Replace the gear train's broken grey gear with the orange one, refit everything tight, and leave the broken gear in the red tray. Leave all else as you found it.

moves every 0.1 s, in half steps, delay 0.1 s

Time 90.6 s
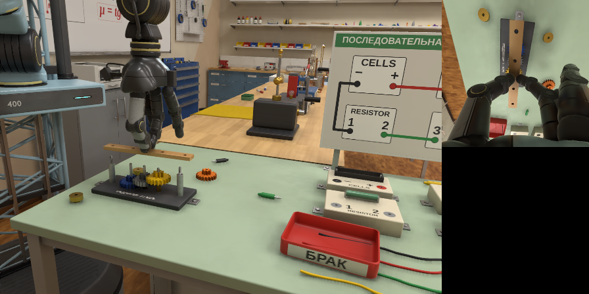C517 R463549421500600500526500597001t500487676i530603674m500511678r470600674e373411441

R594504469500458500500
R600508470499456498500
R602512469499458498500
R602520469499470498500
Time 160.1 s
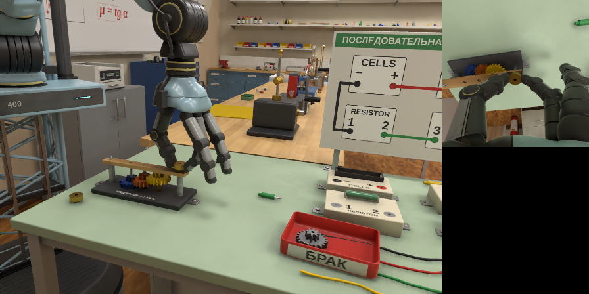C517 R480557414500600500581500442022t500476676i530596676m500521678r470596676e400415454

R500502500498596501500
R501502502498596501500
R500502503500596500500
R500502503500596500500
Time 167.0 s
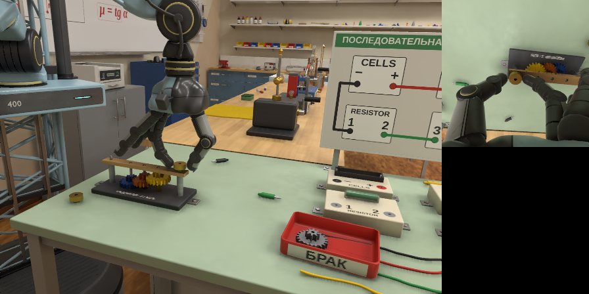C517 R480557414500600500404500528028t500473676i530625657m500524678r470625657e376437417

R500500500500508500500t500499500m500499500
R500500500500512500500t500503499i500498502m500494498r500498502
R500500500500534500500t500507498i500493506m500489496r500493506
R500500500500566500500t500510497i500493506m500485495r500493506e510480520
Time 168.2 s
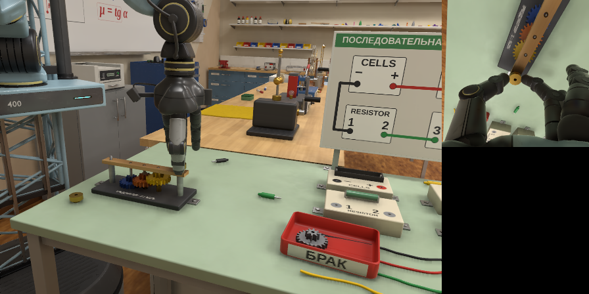C517 R480557414500600500505500600022t500476675i530605671m500522678r470605671e385425431

R500500500498596501500
R502500499498596501500
R500500500500596500500t500509497i500498501r500497501
R500500500500596500500
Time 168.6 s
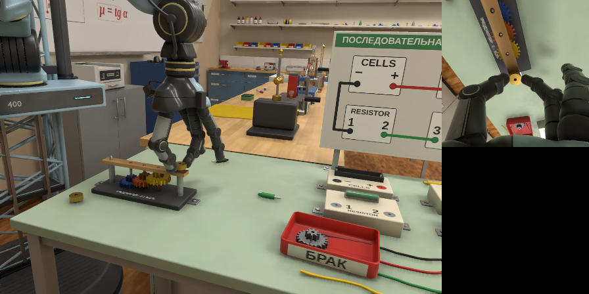C517 R480557414500600500570500572022t500476675i530599675m500521678r470597675e390420440

R500500500498596501500
R500500500498596501500e523490530
R500500500498596501500
R500502500500596500500
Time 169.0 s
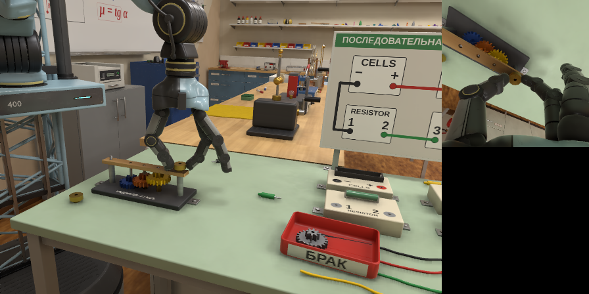C517 R480557414500600500600500508022t500476675i530598676m500521678r470595676e395417447

R500502500500596500500
R500500500498596501500
R500500500498596501500
R500500500498596501500
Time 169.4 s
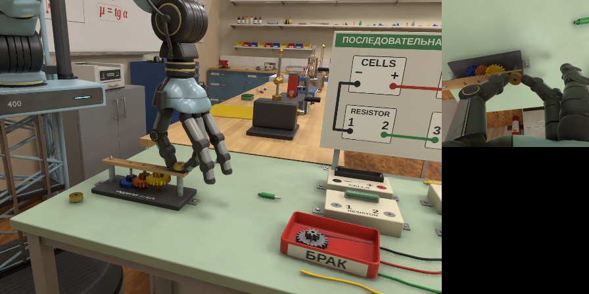C517 R480557414500600500580500440022t500476675i530597676m500521677r470595676e400415455

R500500500498596501500
R500502500498596501500
R500502500500598500500
R498502501500600500500
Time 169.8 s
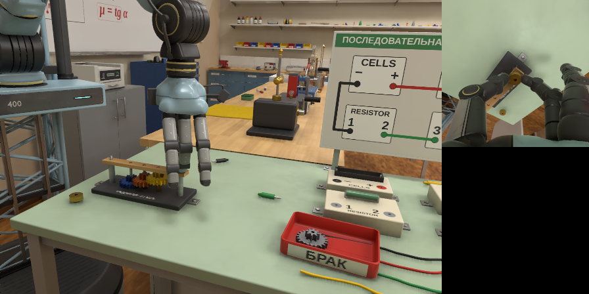C517 R480557414500600500521500402022t500476675i530597676m500521677r470595676e406415463

R498502501498600501500
R501500502498600501500
R501502502498598501500e523504530
R501502502498598501500
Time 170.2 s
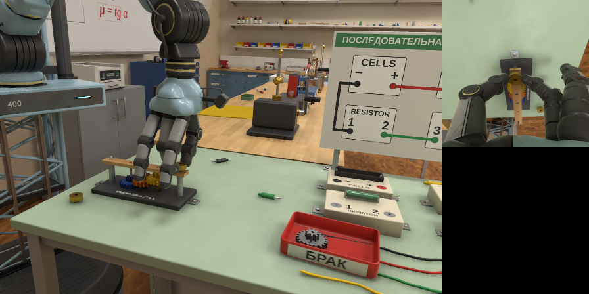C517 R480557414500600500448500414022t500476675i530597676m500522678r470595676e411415470

R500502500498596501500
R501502502498596501500
R500500500500596500500
R500502500500596500500
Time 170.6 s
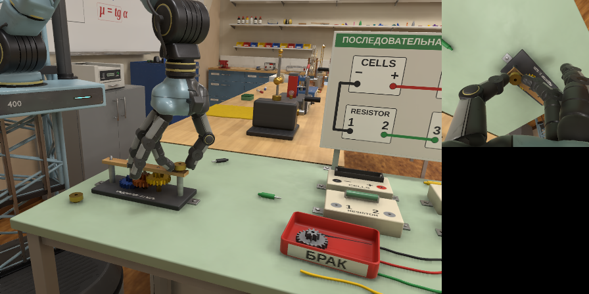C517 R480557414500600500405500470022t500476675i530597676m500522678r470595676e417416477

R501502502498596501500
R501502502498596501500
R501502502498594501500
R500500500498564501500
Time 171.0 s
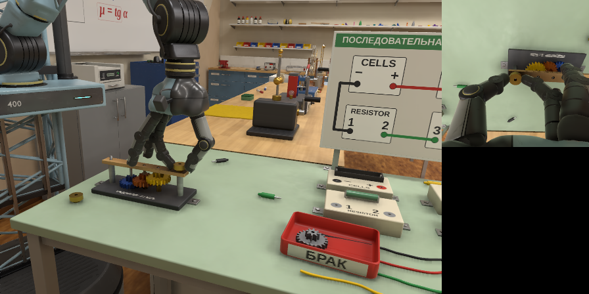C517 R480557414500600500409500540022t500476675i530597676m500522678r470595676e422418485

hold
R500502500500504500500
hold
Rt500507497m500488496
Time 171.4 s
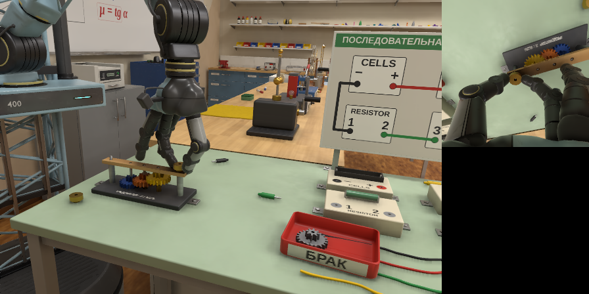C517 R480557414500600500424500565022t500476675i530597676m500522678r470595676e425419488

R501500502500496500500t500503499m500495499
R501500502500494500500t500499500m500500501
R500502500500488500500m500501500
R500502500500480500500t500499500
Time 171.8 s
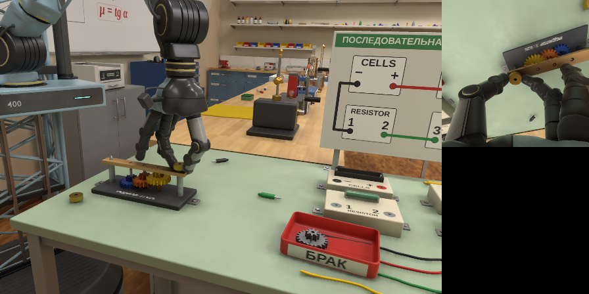C517 R480557414500600500423500564024t500475675i530597676m500523678r470595676e425419488

R500500500500452500500t500499500m500501499
R500500500502422499500t500498500m500502500
R499500498502408499500t500497500m500503500
R499500498502404499500t500498500e470488457
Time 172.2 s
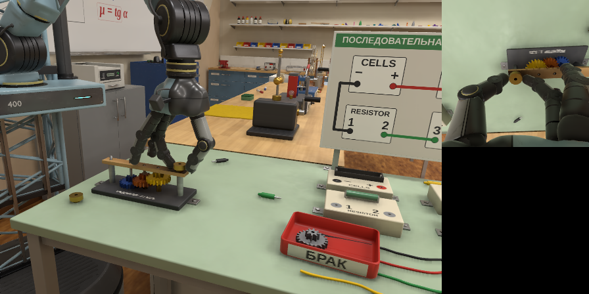C517 R480557414500600500406500534027t500474675i530597676m500524678r470595676e422418484

R500500500502404499500m500502500
R500500500502404499500
R500500500502404499500
R500498500502402499500
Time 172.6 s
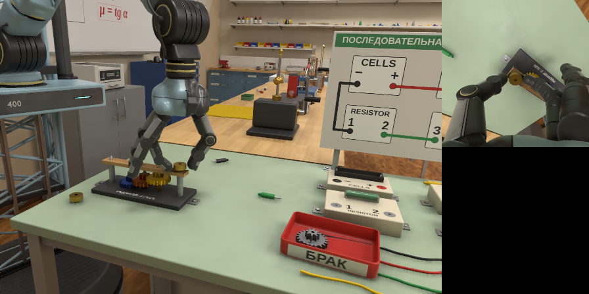C517 R480557414500600500407500464031t500472675i530597676m500526678r470595676e416416476

R500498500502402499500i500508496r500508496
R500498500502400499500t500499500i500516491r500517491
R500500500502400499500i500520487r500517490
R500500500502400499500i500515489r500516489
